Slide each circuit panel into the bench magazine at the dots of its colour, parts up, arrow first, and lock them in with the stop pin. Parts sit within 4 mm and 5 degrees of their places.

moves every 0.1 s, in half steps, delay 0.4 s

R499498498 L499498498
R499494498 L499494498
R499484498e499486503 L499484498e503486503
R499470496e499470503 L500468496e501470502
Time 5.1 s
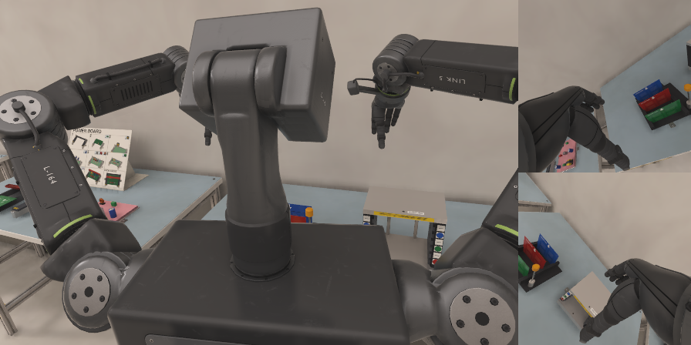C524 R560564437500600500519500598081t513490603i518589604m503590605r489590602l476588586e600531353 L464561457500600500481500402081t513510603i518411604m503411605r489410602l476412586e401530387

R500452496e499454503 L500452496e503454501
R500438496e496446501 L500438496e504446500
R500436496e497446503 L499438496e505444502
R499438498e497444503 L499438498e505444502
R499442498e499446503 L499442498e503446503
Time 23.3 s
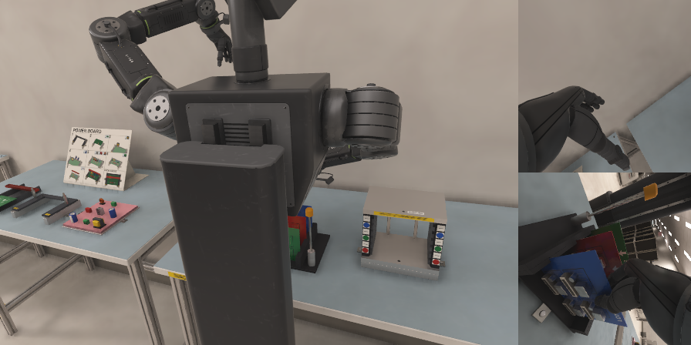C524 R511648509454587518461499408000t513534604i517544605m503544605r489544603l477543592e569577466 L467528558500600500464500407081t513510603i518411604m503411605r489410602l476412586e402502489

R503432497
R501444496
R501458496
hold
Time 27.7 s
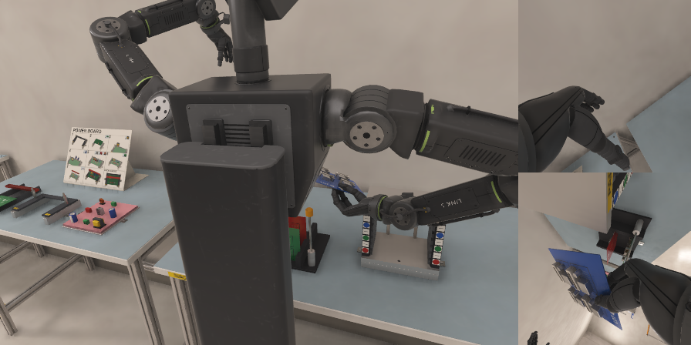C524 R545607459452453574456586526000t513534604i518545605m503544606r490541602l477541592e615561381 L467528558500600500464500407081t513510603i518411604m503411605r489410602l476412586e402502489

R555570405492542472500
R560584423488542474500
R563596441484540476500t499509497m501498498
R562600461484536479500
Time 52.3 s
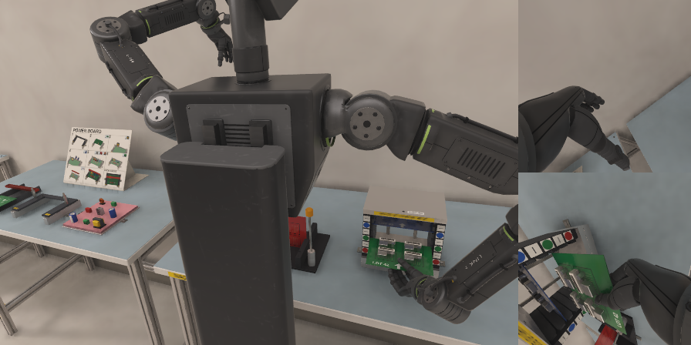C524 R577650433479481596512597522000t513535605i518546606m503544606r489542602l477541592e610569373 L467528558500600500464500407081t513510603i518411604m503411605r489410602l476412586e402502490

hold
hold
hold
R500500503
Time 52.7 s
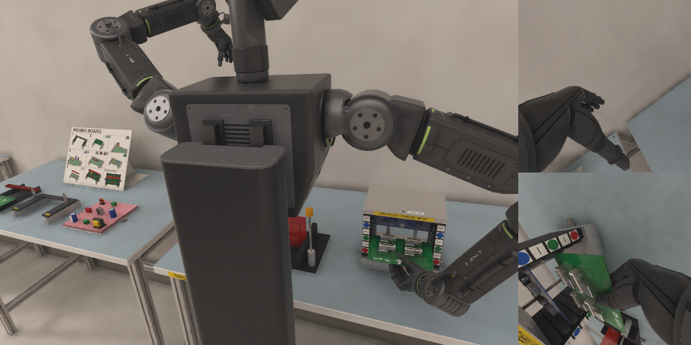C524 R579650436479481596512597522000t513535605i518546606m503544606r489542602l477541592e610569374 L467528558500600500464500407081t513510603i518411604m503411605r489410602l476412586e402502490

R502500510
R506500518500502500500
R509498529
R515498541497502500500t502512496i499490496
R520498551496502502500
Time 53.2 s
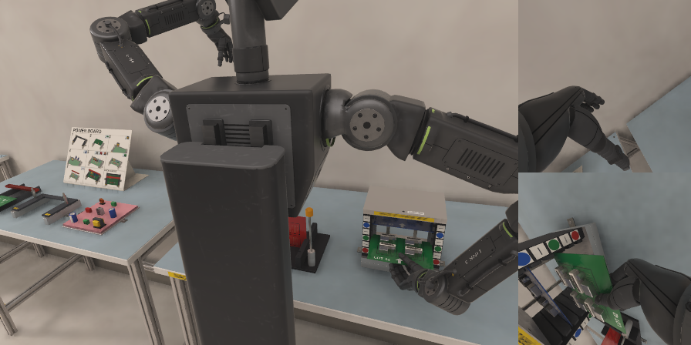C524 R579650437479481596512597521000t513535605i518546606m503544606r489542602l477541592e610568375 L467528558500600500464500407081t513510603i518411604m503411605r489410602l476412586e402502489

R523498556492502504500
R525498560490502505500
R526498562488500505500
R526498559489500507500
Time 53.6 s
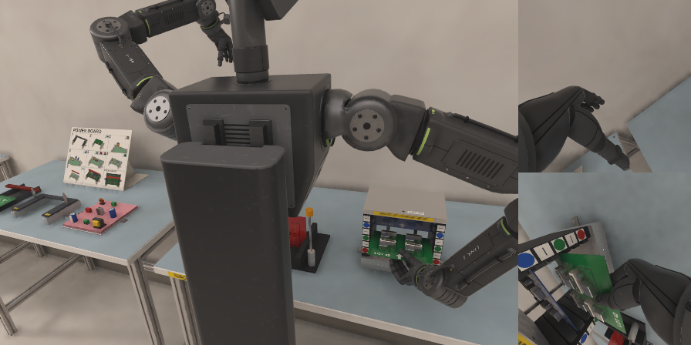C524 R581650442480482596512597521000t513535605i518546606m503544606r489542602l477541592e611569375 L467528558500600500464500407081t513510603i518411604m503411605r489410602l476412586e402502490

R523496553489500507500
R519498545
R516498534495500503500
R511498525
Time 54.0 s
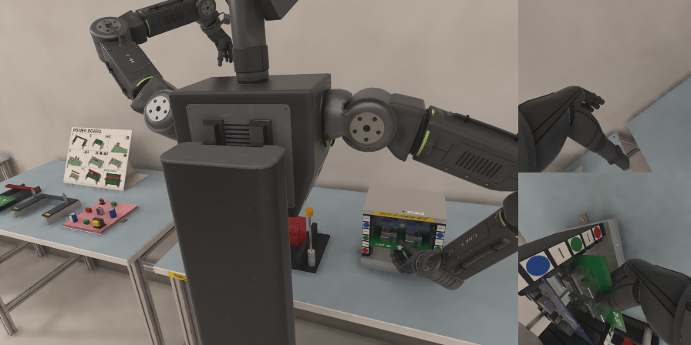C524 R586650453481487597509598515000t512535605i518545606m503544606r489542602l477541592e612568378 L467528558500600500464500407081t513510603i518411604m503411605r489410602l476412586e402502489

R506498515
R504498508t502509497i499494498
Rt501503499i500498499m500499500
Rt500499500i500501500m500501500r500501500
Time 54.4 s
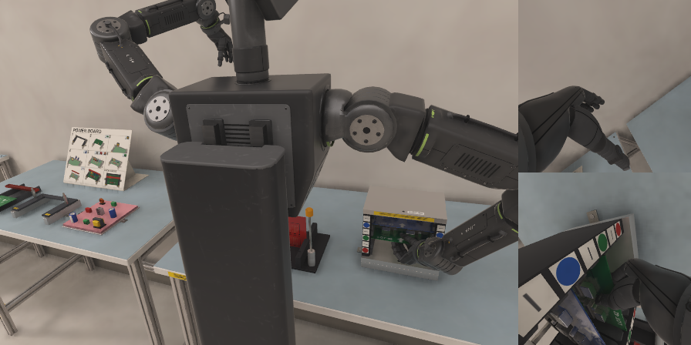C524 R589650460481490598506599511000t512535605i518545606m503544606r489543602l477541592e612568380 L467528558500600500464500407081t513510603i518411604m503411605r489410602l476412586e402502489

Rt500499500m500502500r500502500l500502500
Rt500498500i500502500m500502500r500503500l500503500
Rt500498500i500502500m500503500r500503500l500504500
Rt500494500i500506500m500505500r500506500l499507500
R498500499t501493499i500507499m500507499r500507500l500510500
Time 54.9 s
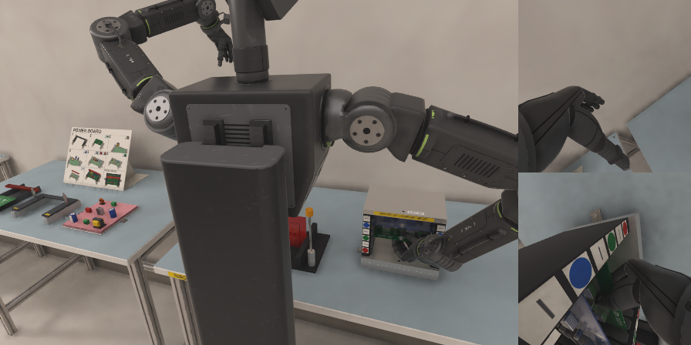C524 R590650462481491598506599511000t512533605i518546606m503545606r489543602l477541592e613569380 L467528558500600500464500407081t513510603i518411604m503411605r489410602l476412586e402502489

Ri500504499m500505499r500506500
Rl500506500
Rt500499500
hold
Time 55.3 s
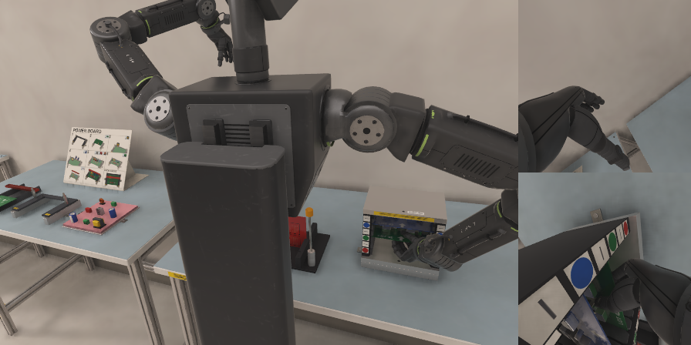C524 R590650462481491598506599511005t512531605i518549606m503548606r489547602l477546591e613569380 L467528558500600500464500407081t513510603i518411604m503411605r489410602l476412586e402502489

hold
hold
R495498488r500501500
R488498474
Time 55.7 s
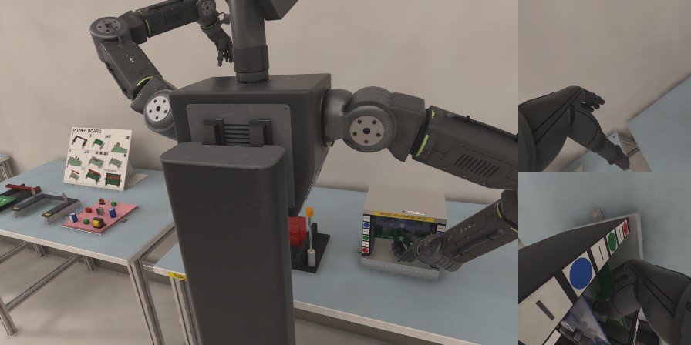C524 R590650462481491598506599511015t513525605i518553605m503553605r489553602l477555592e612569380 L467528558500600500464500407081t513510603i518411604m503411605r489410602l476412586e402502489

R479498451
R470498433
R464500422499498502500
R460500424499496504500
R454502440495490512500
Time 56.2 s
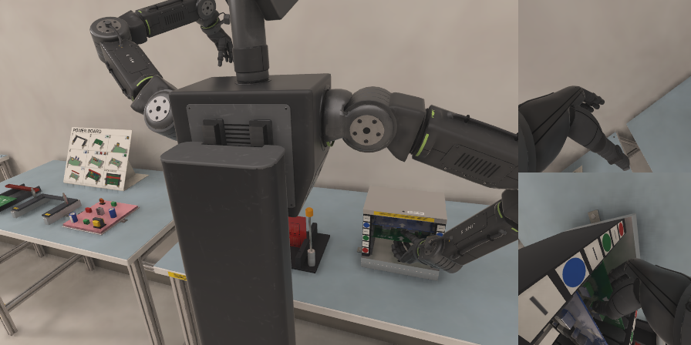C524 R589650460481491598506599511015t513526605i518553605m503553605r489554602l477555592e613568380 L467528558500600500464500407081t513510603i518411604m503411605r489410602l476412586e402502489

R447506460490484521500
R440508481487476528500
R434508494484472534500
R428508502482472537500
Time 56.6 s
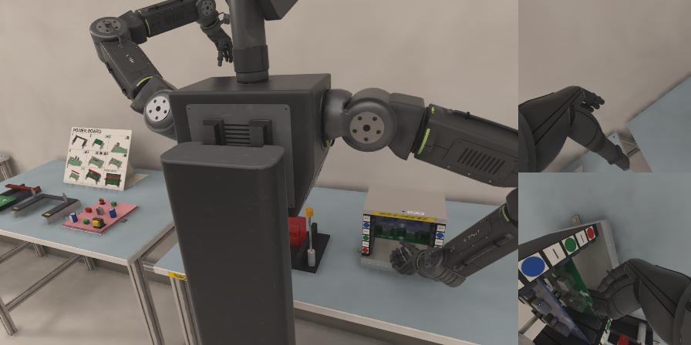C524 R583650448480491598505599510015t513526605i518553605m503553605r489554602l477555592e612566377 L467528558500600500464500407081t513510603i518411604m503411605r489410602l476412586e402502489

R422508505479472537500
R415508507476472537500
R409506509473472535500
R402504511472472534500
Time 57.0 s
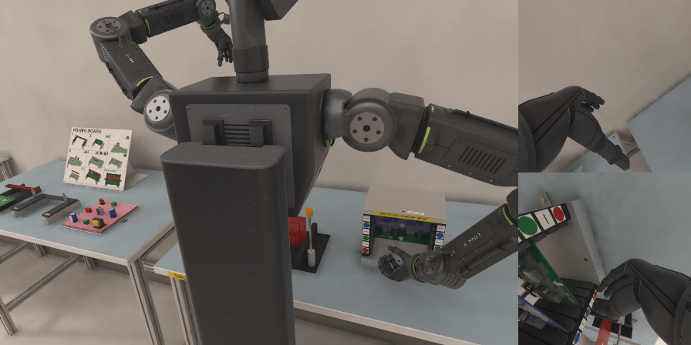C524 R573651445469494595488599502015t512526605i518553605m503553605r489554602l477555592e612565377 L467528558500600500464500407081t513510603i518411604m503411605r489410602l476412586e402502490

R393500512468472531500
R385494515464474527500e508522583
R378488517461476522500e506522595
R374476519456480515500e502522596
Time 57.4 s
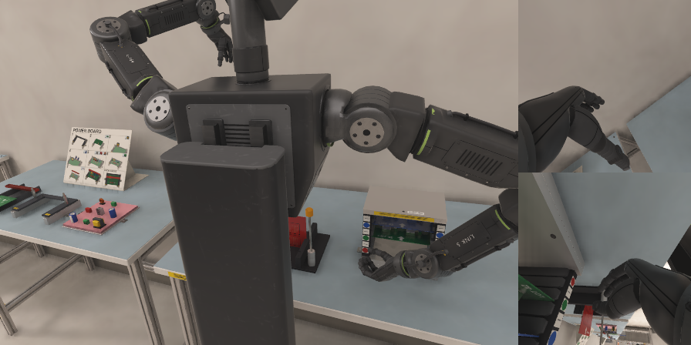C524 R559653446456498590468594486015t513526605i518553605m503553605r489554602l477555592e613568380 L467528558500600500464500407081t513510603i518411604m503411605r489410602l476412586e402502489

R372466518453484510500e494526587
R377452519452486504500e487532571
R382440518450490500500e481538565
R394430520449492496500
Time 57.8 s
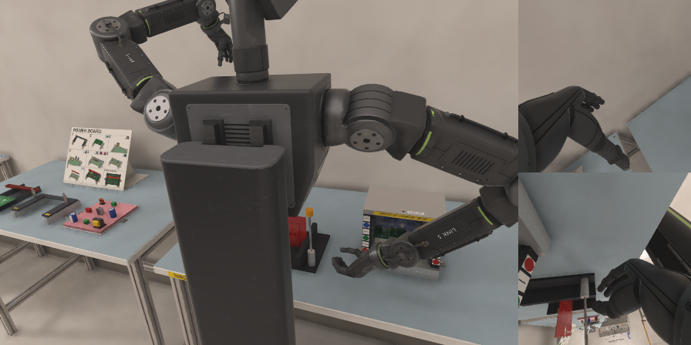C524 R540652448444507582457583463015t513526605i518553605m503553605r489554602l477555592e614572391 L467528558500600500464500407081t513510603i518411604m503411605r489410602l476412586e402502489

R406426525448496493500
R418426532451498490500
R428430541451500487500
R440438552452502485500
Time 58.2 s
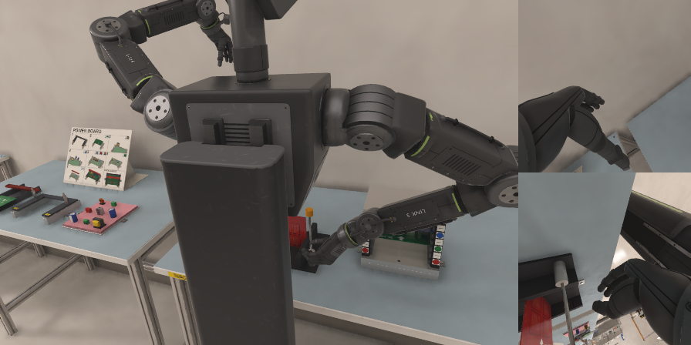C524 R520645451438528574459568440015t513526605i518553605m503553605r489554602l477555592e612577403 L467528558500600500464500407081t513510603i518411604m503411605r489410602l476412586e402502489

R450448562450502484500e449496635
R462464573452504485500e447484628
R473480585451506487500e444482615
R487500596451506487500
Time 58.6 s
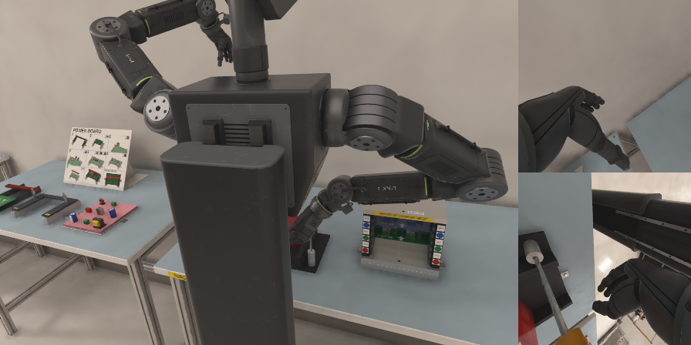C524 R506634457440551562463551422015t512526605i518553605m503553605r489554602l477555592e607583418 L467528558500600500464500407081t513510603i518411604m503411605r489410602l476412586e402502489

R499512607449506489500e438484589
R509524610451506490500e433488579
R515530609454506492500e428494570
R516528590463506495500e435500555
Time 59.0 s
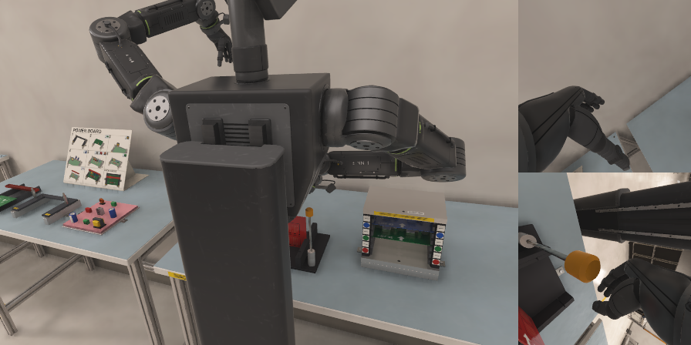C524 R501630469447571546464530412015t512526605i518553605m503553605r489554602l477555592e598582439 L467528559500600500464500407081t513510603i518411604m503411605r489410602l476412586e402502489

R514522567474504496500e450494544
R510514537486504498500e470492529
Re484494515
R503500503498502499500
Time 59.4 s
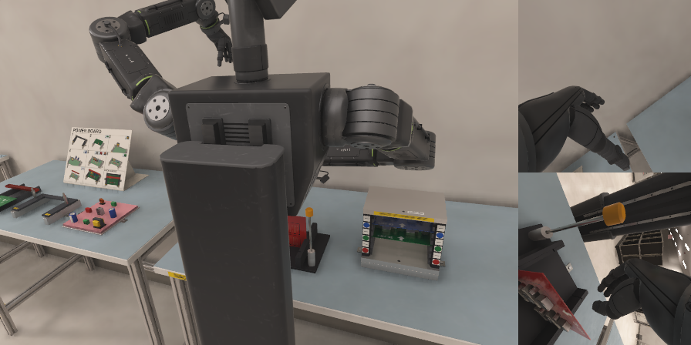C524 R502635487452584525463507407015t512526605i518553605m503553605r489554602l477555592e587580452 L467528559500600500464500407081t513510603i518411604m503411605r489410602l476412586e402502489

hold
hold
hold
R501500498
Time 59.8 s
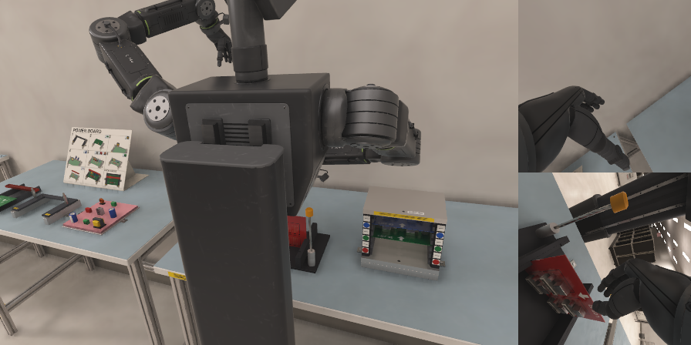C524 R503637493453587518461498408015t512526605i518553605m503553605r489554602l477555592e581579458 L467528559500600500464500407081t513510603i518411604m503411605r489410602l476412586e402502489

hold
R503506497
R503512497
R503526497
R504536498
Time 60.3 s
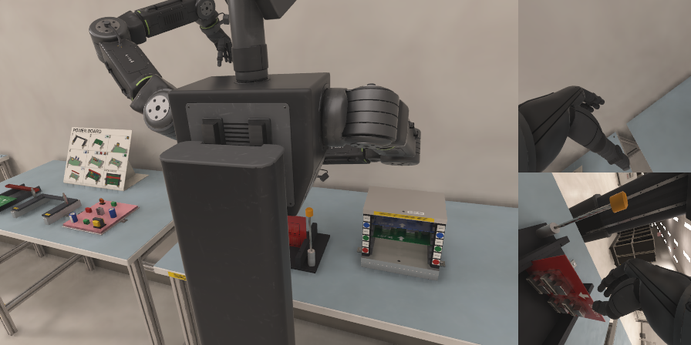C524 R503637493454587518461498408015t512526605i518553605m503553605r489554602l477555592e581579458 L467528559500600500464500407081t513510603i518411604m503411605r489410602l476412586e402502489

R503546497
R503548497
R501540496
R501528496
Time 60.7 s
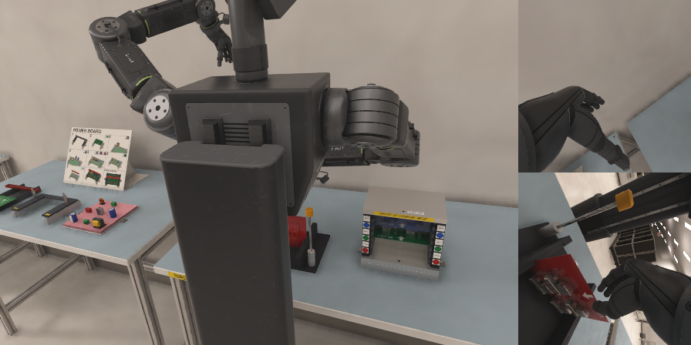C524 R504640493454587518461498408015t512526605i518553605m503553605r489554602l477555592e580580458 L467528558500600500464500407081t513510603i518411604m503411605r489410602l476412586e402502489

hold
hold
hold
R501500498t500504500i500499501m500498501r500498500l500497500
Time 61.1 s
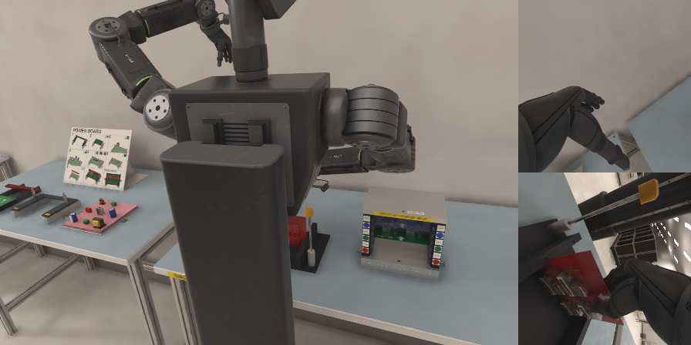C524 R504647493454587518461498408015t512526605i518553605m503553605r489554602l477555592e578583457 L467528559500600500464500407081t513510603i518411604m503411605r489410602l476412586e402502489

Rt500506500i500496501m500496501r500495500l500495500
Rm500495500
Rt500506500i500493500m500494500r500495500l500495500
Rt500505500i500492500m500494500r500495500l500495500
Rt500505500i500493499m500494500r500495500l500495500
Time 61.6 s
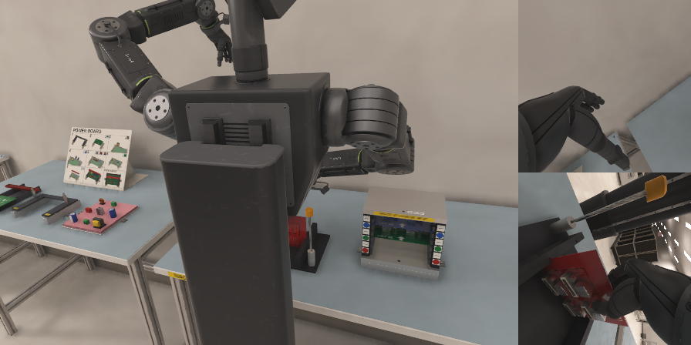C524 R504649493454587518461498408014t513526605i518553605m503553605r489554602l477554592e577584457 L467528559500600500464500407081t513510603i518411604m503411605r489410602l476412586e402502489

Rt500503499i500496499m500498499r500493500l501495500
Rt501508497i499496498r500493500l501494500
Rt501512495i499495497m501498498r501498499
Ri499495498r501497499l500499500
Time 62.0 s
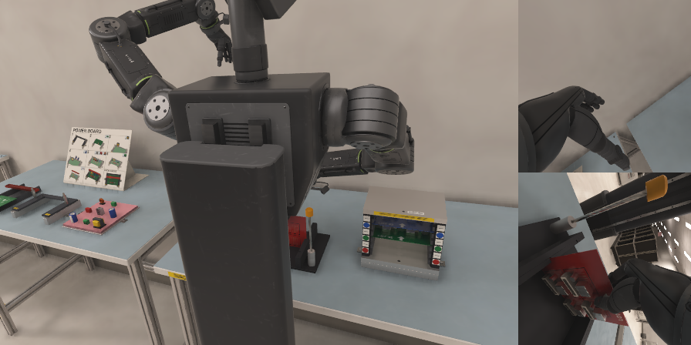C524 R504649493454587518461498408001t513533605i518546606m503546606r489547602l476548592e577584457 L467528559500600500464500407081t513510603i518411604m503411605r489410602l476412586e402502489

Rr501496498l501499499
Rt501511496r500498499l501498499
Ri500495498r501497498l501498499
R501494498l501499500
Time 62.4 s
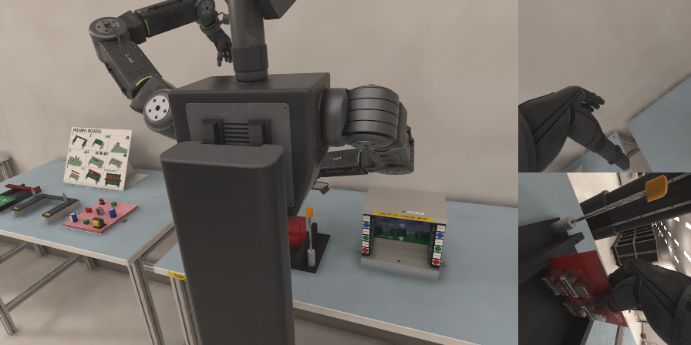C524 R504649493454587518461499408000t513533605i518544605m503545605r489543603l476543592e577584457 L467528558500600500464500407081t513510603i518411604m503411605r489410602l476412586e402502489

R501488498
R503472497
R503454497
R503440497502500501500
R501432498r500498499
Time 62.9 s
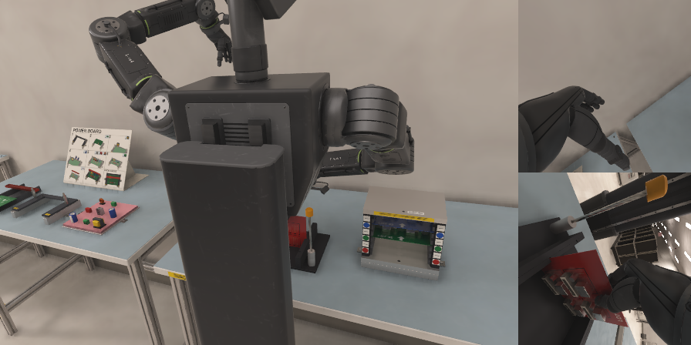C524 R504649493454587518461499408000t513534605i518544605m504545605r490544603l477543592e577584457 L467528558500600500464500407081t513510603i518411604m503411605r489410602l476412586e402502489

R500438497e518462513
R500452497e514464514
R503468497e508472512
Re505484507
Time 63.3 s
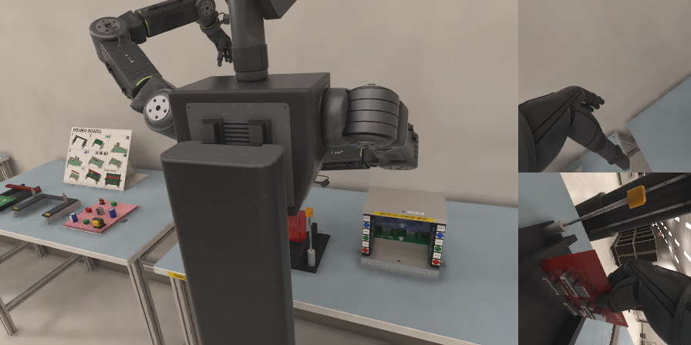C524 R504641494454587519461499408000t513534605i518544605m504544605r490544602l477543592e579582457 L467528559500600500464500407081t513510603i518411604m503411605r489410602l476412586e402502489

hold
hold
hold
Rm500499500
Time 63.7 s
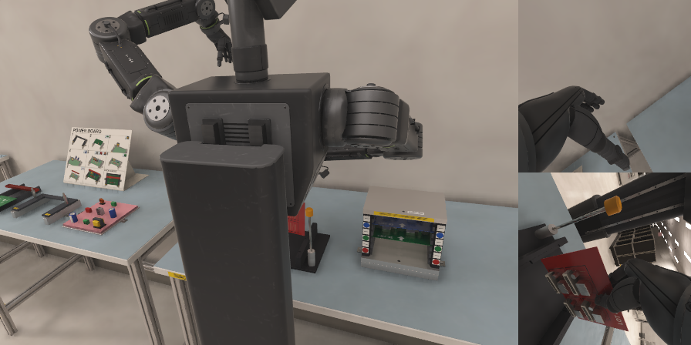C524 R504634494454587519461499408000t513534604i518545606m504544605r489543602l478542592e582576459 L467528559500600500464500407081t513510603i518411604m503411605r489410602l476412586e402502489

hold
R501498496
R502498494
hold
hold
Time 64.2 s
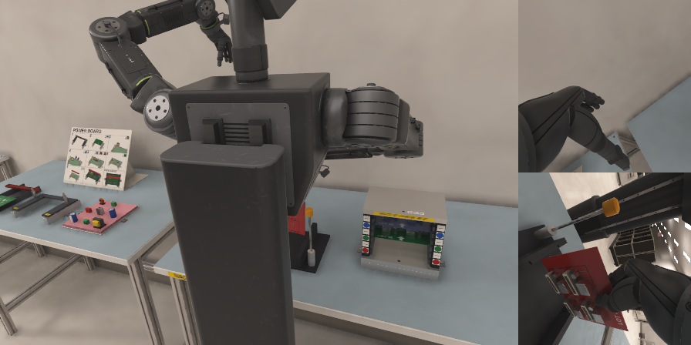C524 R504634494454587519461499408000t513534604i518545606m504544605r489543602l478542592e583575459 L467528559500600500464500407081t513510603i518411604m503411605r489410602l476412586e402502489

hold
R495494488504500501500
R488486474509500505500
R475476450519502508500
R464468425530502515500
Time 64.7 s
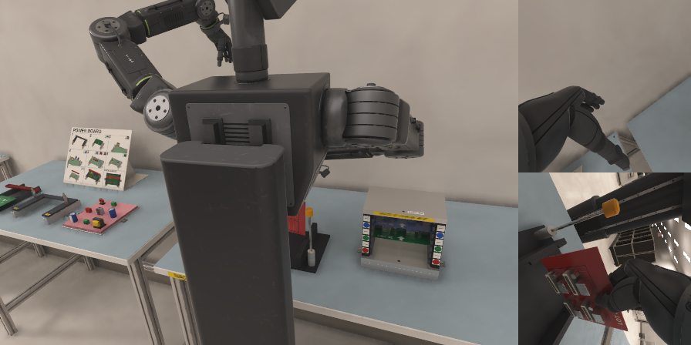C524 R504633493454587519461499408000t513534604i518545606m504544605r489543602l478542592e583575459 L467528559500600500464500407081t513510603i518411604m503411605r489410602l476412586e402502489

R459464403537502518500
R463464390542502522500
R471472383543502526500
R482482382544500529500
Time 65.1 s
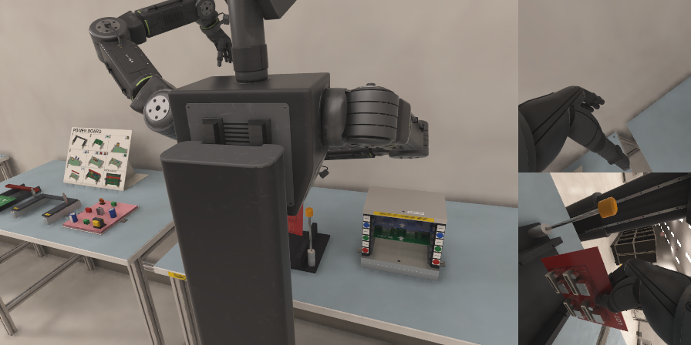C524 R501631489452584525461504408000t513534604i518545606m504544605r489543602l478542592e585575458 L467528559500600500464500407081t513510603i518411604m503411605r489410602l476412586e402502489

R495498383544500529500
R505510386544500529500
R514524391543502526500
R521536397545502525500
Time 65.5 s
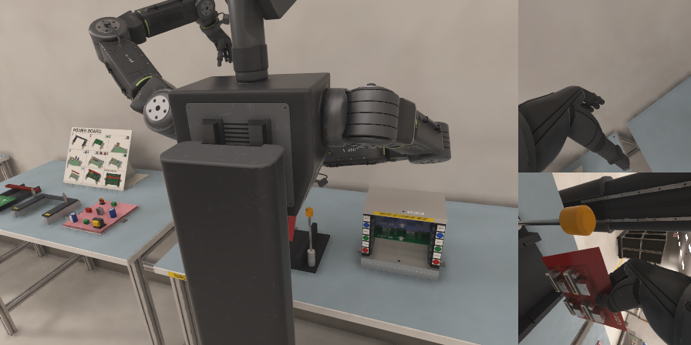C524 R495626473443570544458521412000t513534604i518545606m504544605r489543602l478542592e594575449 L467528558500600500464500407081t513510603i518411604m503411605r489410602l476412586e402502489

R531546405547504522500
R540554413547506519500
R551556418548508515500
R563556422549508510500
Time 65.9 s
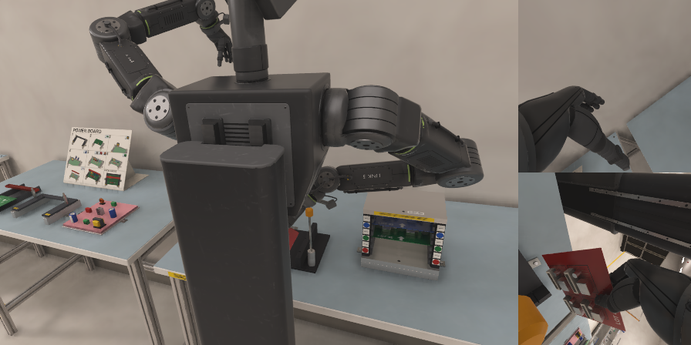C524 R496628456435547559453535419000t513534604i518545606m504545605r489543602l478542592e602582431 L467528558500600500464500407081t513510603i518411604m503411605r489410602l476412586e402502489

R575550427549510505500
R587546435548512499500e516462401
R596540442546516492500e512458408
R602536450544520485500e507458417
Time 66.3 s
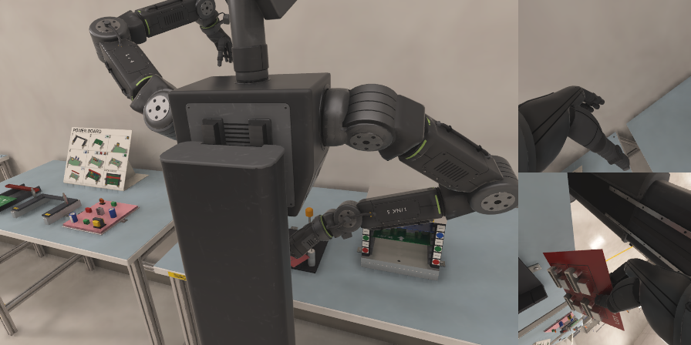C524 R503636442433523571445550432000t513534604i518545606m504545605r490543602l478542592e608584408 L467528558500600500464500407081t513510603i518411604m503411605r489410602l476412586e402502489

R606532461542522478500e502460423
R605530469538524474500
R603530475534526469500
R599530479528526466500
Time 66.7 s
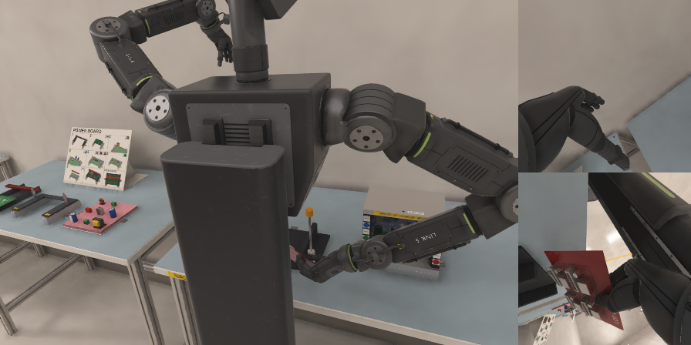C524 R517643432438503579442566452000t513534604i518545606m504545605r490542602l478542592e610579391 L467528558500600500464500407081t513510603i518411604m503411605r489410602l476412586e402502489

R592530484527528465500
R588530488525530464500
R584528490524530463500
R580528492521530463500
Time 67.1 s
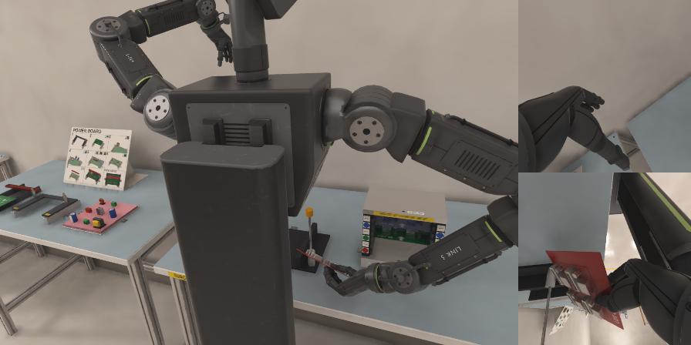C524 R534647428449493586448582475000t513534604i518545606m504545605r490542602l478542592e611572380 L467528558500600500464500407081t513510603i518411604m503411605r489410602l476412586e402502490

R576526497520530462500
R574526500520532462500
R572524501520532462500
R570524501517532462500
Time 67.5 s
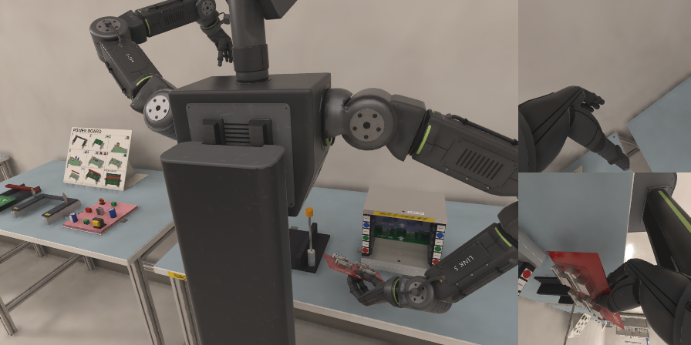C524 R549652426461490591463593495000t513534604i518545606m504545605r490542602l478542592e610571375 L467528558500600500464500407081t513510603i518411604m503411605r489410602l476412586e402502490

R566522503515530463500
R559520505513528466500
R545514506511522475500
R530510505507516482500
